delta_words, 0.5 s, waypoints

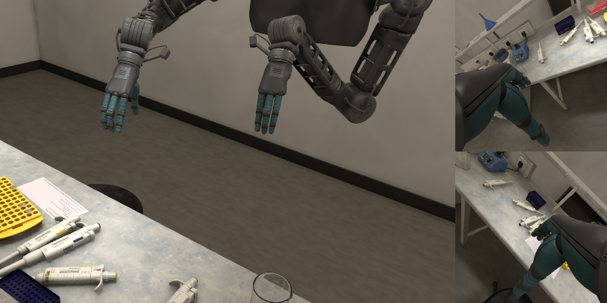R -221 465 972, 0 100 0, -22 0 -97, 96, tips 15 -12 123, 21 106 124, 4 106 125, -13 107 122. L 130 410 931, 0 100 0, 22 0 97, 96, tips 15 12 123, 21 -106 124, 4 -106 125, -13 -107 122. Base. Camera 650, 5 48 87, 100 -9 0

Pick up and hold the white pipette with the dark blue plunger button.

R right 2 near 1 tipaway 0 L right 2 near 1 tipaway 0 B495488506
